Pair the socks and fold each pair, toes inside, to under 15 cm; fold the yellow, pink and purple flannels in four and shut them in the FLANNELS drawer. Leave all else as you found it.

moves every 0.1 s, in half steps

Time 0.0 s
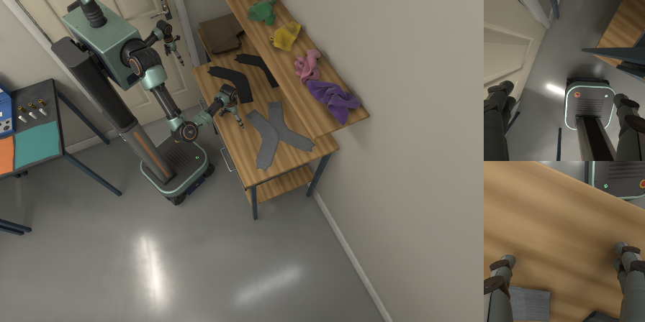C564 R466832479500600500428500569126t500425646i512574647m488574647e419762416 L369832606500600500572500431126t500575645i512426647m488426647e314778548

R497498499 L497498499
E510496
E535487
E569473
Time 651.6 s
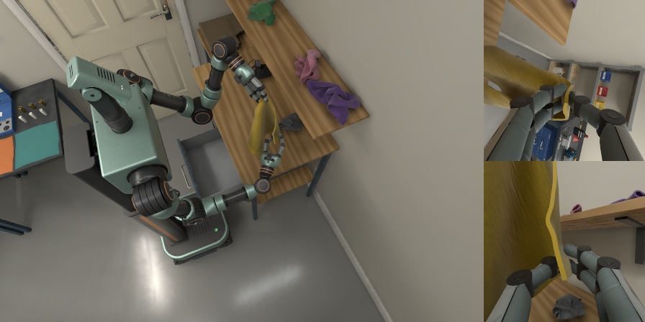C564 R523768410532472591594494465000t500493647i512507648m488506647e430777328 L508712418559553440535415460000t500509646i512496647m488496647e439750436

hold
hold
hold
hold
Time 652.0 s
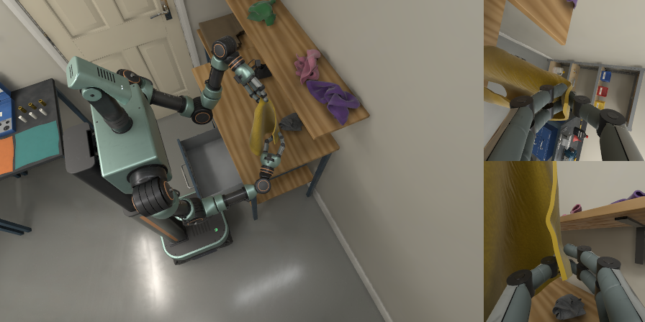C564 R523768410532473591594494465000t500493647i512507648m488506647e430777328 L508712418559553440535415460000t500509646i512496647m488496647e439750436

hold
hold
hold
hold
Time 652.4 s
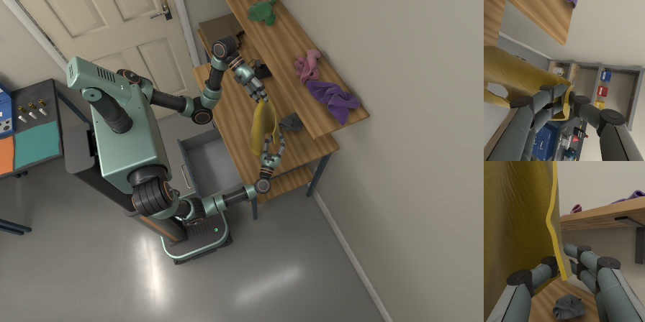C564 R523768410532473591594494465000t500493647i512507648m488506647e430777328 L508712418559553440535415460000t500509646i512496647m488496647e439750436

hold
hold
hold
hold
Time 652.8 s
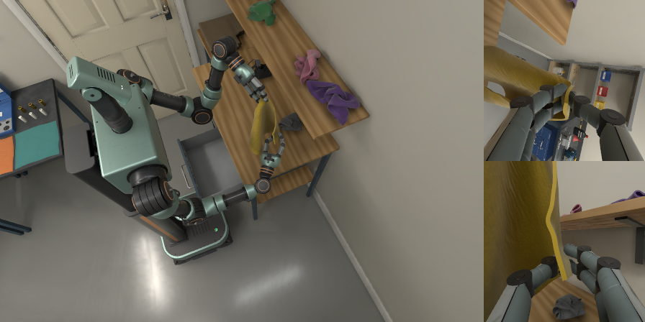C564 R523768410532473591594494465000t500493647i512507648m488506647e430777328 L508712418559553440535415460000t500509646i512496647m488496647e439750436

hold
hold
hold
hold
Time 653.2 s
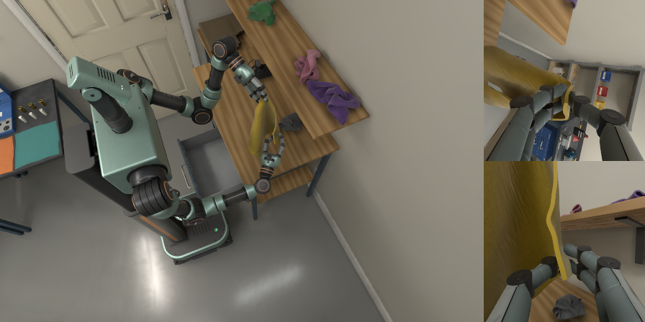C564 R523768410532473591594494465000t500493647i512507648m488506647e430777328 L508712418559553440535415460000t500509646i512496647m488496647e439750436

hold
hold
hold
hold
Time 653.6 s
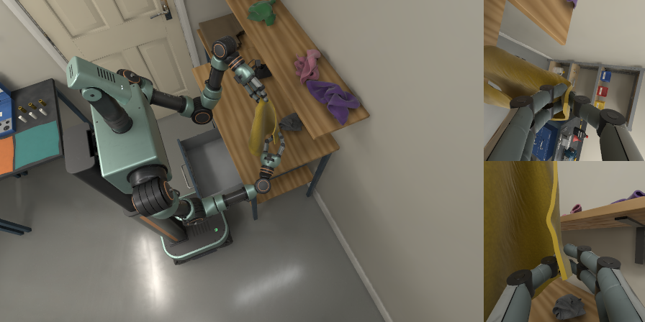C564 R523768410532473591594494465000t500493647i512507648m488506647e430777328 L508712418559553440535415460000t500509646i512496647m488496647e439750436

hold
hold
hold
hold
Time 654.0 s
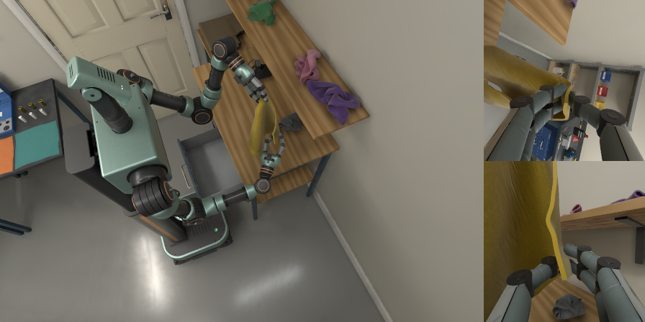C564 R523768410532473591594494465000t500493647i512507648m488506647e430777328 L508712418559553440535415460000t500509646i512496647m488496647e439750436

hold
hold
hold
hold
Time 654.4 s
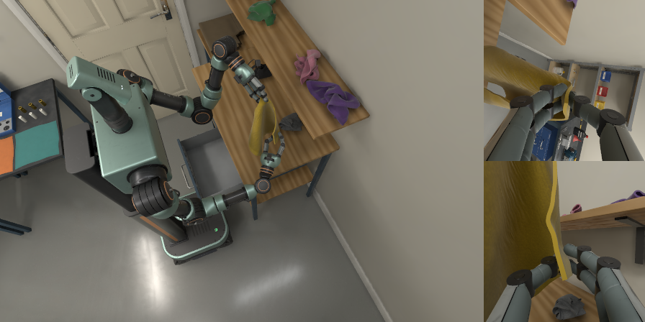C564 R523768410532473591594494465000t500493647i512507648m488506647e430777328 L508712418559553440535415460000t500509646i512496647m488496647e439750436

hold
hold
hold
hold
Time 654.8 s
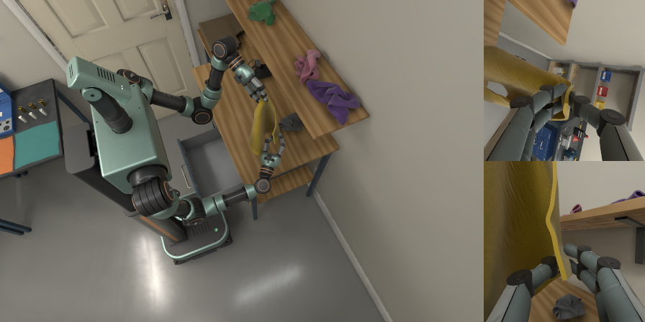C564 R523768410532473591594494465000t500493647i512507648m488506647e430777328 L508712418559553440535415460000t500509646i512496647m488496647e439750436

hold
hold
hold
hold
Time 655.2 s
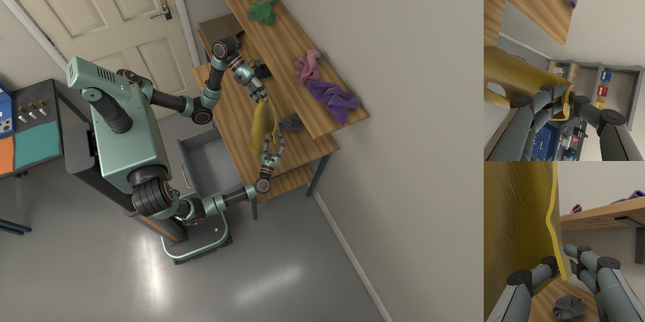C564 R523768410532473591594494465000t500493647i512507648m488506647e430777328 L508712418559553440535415460000t500509646i512496647m488496647e439750436

R500494494492496499500 L497508507507508492500
R505490487485494501500 L498516516515518484500
R508488484481492499500 L498520523520522480500
R508490486479492499500 L500520523520522480500
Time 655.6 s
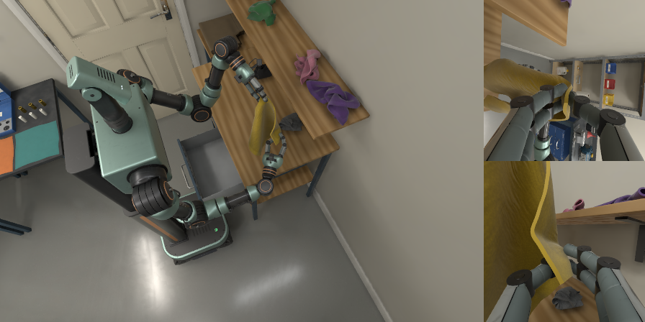C564 R525767408528482594595491470000t500493647i512507648m488506647e433777325 L508716422558554438520418447000t500509646i512496647m488496647e437751440

R506488485478492500500 L498520523520522480500
R506488485480492501500 L499518521518522481500
R506490485481492499500 L499518521518522481500
R508490486481492499500 L499520521520522482500
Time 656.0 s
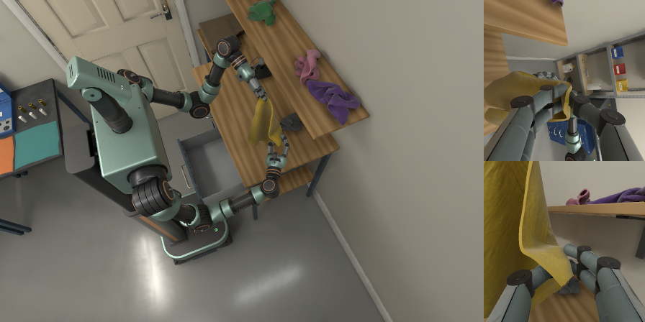C564 R526765405522497597597487477000t500493647i512507648m488506647e438776321 L508720426555555437499425434000t500509646i512496647m488496647e434753446

R508490486481492499500 L499520521520522482500
R508488484480492501500 L499520521520524480500
R506488483478492500500 L498520523519522479500
R506488485479490499500 L498520523519522479500
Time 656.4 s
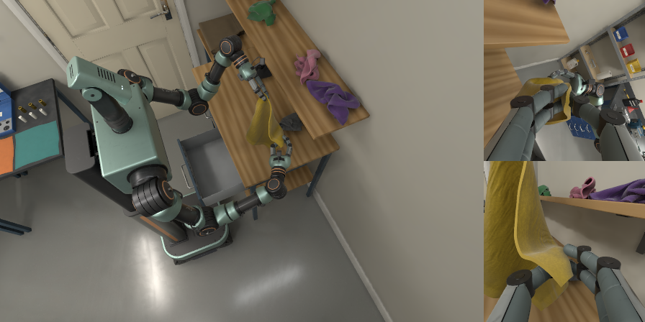C564 R528764402516511598598485485000t500493647i512507648m488506647e445775317 L508725431552556436478436426000t500508646i512497647m488496647e431754451

R507488488481490499500 L499520521520522482500
R507490488480492501500 L499520519520522482500
R506490485480492501500 L500526517520522480500
R504488484481492499500 L503532514520522480500
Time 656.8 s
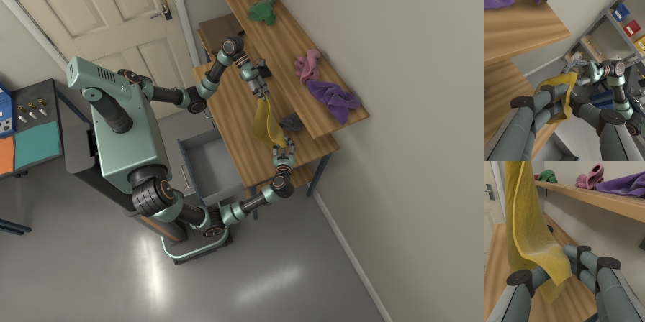C564 R530762399510525596598483494000t500493647i512507648m488506647e452772316 L509731435550558436457452423000t500508646i512497647m488496647e429754454

R504488484481492499500 L505536510520522482500
R504488484479492499500 L505536510520522482500
R504490484479492499500 L503536510520522480500
R503490486481492499500 L503536510520524480500
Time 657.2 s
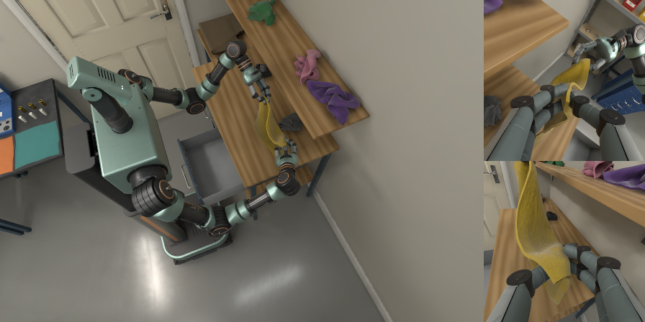C564 R531761396505539592598482502000t500493647i512507648m488506647e458769316 L510739437548561436440470426000t500508646i512497647m488496647e427756454

R505488487480492501500 L505536510520524482500
R506488485478492500500 L505538510520522482500
R503490486480490501500 L505536510519522479500
R503490486481492499500 L502536511519522479500
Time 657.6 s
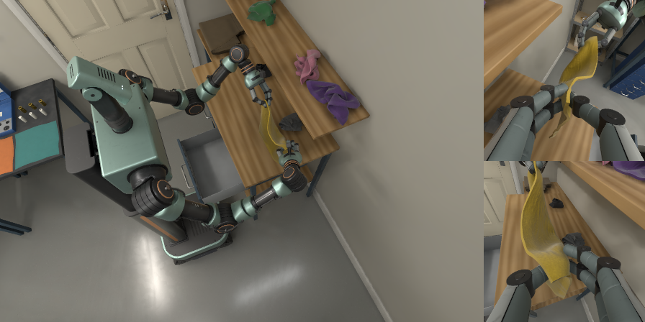C564 R532759393499552586598484511000t500493647i512507648m488506647e465765317 L512747440545563437425489435000t500508646i512497647m488496647e426758454

R503488486481492499500 L504536512520522480500
R503488486481492499500 L505536510520522482500
R505490487478492500500 L503536510520522482500
R505490487480492501500 L503534510518520481500
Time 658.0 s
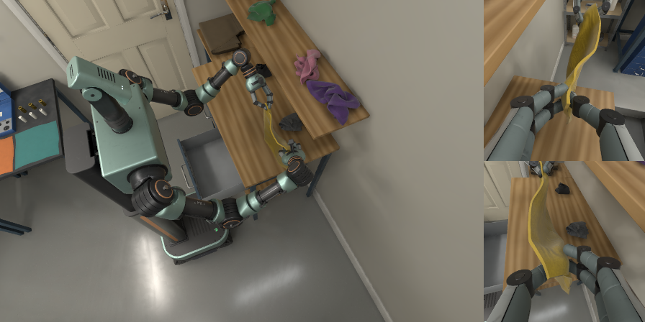C564 R534758390494564577597486519000t500493647i512507648m488506647e471760321 L513755442544566439415509448000t500508646i512497647m488496647e424759454

R501492492489494500500 L502520507511512487500
R497496497496498499500
hold
hold
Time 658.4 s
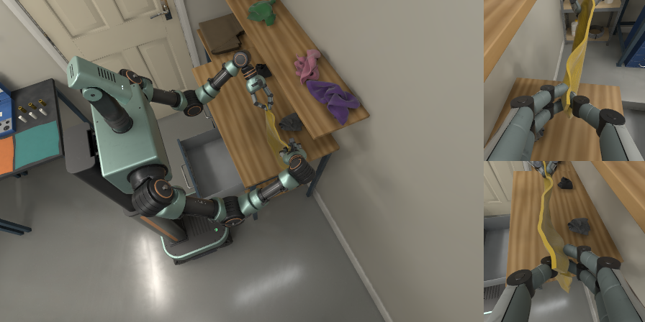C564 R534757389493566575597486521000t500493647i512507648m488506647e472758322 L513757443545566440414514451000t500508646i512497647m488496647e423759454

hold
hold
hold
hold
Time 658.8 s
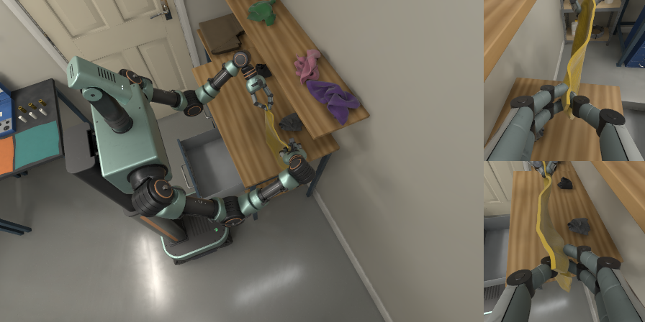C564 R534757389493566575597486521000t500493647i512507648m488506647e472758322 L513757443545566440414514451000t500508646i512497647m488496647e423759454

hold
hold
hold
hold
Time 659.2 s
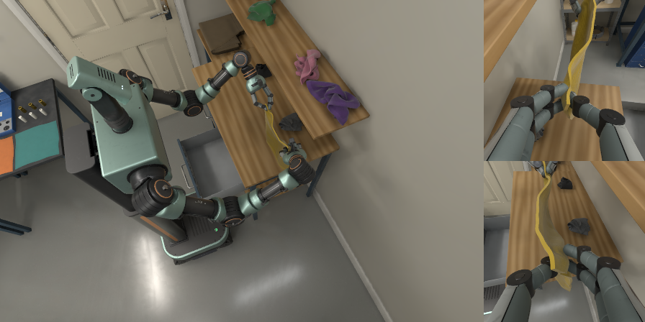C564 R534757389493566575597486521000t500493647i512507648m488506647e472758322 L513757443545566440414514451000t500508646i512497647m488496647e423759454

hold
R502510501 L502510501
R506524500 L505522504
R508530501 L507528505
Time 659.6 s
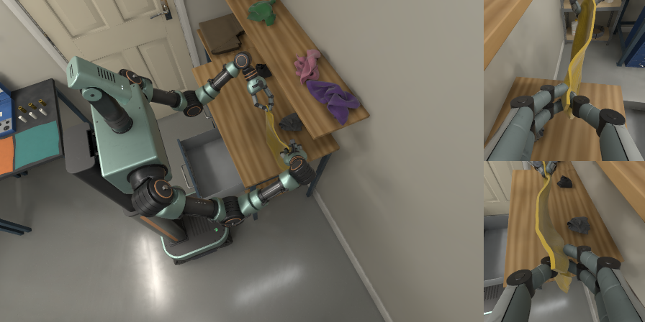C564 R535761389493566575597486521000t500493647i512507648m488506647e472759322 L514760443545566439414514451000t500508646i512497647m488496647e423760453

R508530501 L506528507
R508530501 L505528504
R504528500 L505528504
R497524497 L497524501
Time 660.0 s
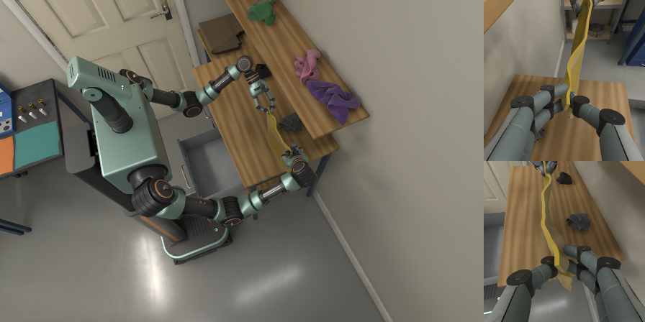C564 R537767389493566575597486521000t500493647i512507648m488506647e471760322 L516767444544566439414513451000t500508646i512497647m488496647e422760453

R489520496 L488518498
R485516494 L483516494
R483514494 L483516494
R483516494 L485516494
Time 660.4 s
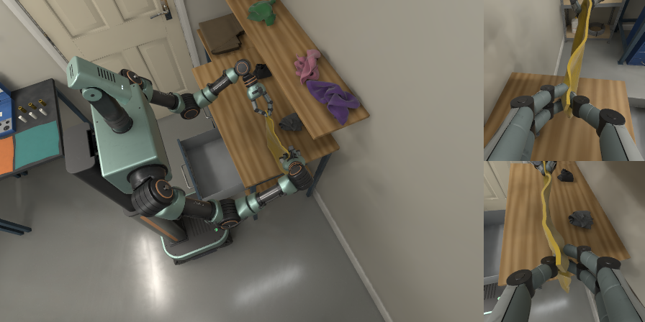C564 R534771388494566575597486521000t500493647i512507648m488506647e468762321 L513771443545566440414514451000t500508646i512497647m488496647e419763452

R485516494 L485516494
R481514493 L481514493
R478510492 L475510493
R474510490 L473510492
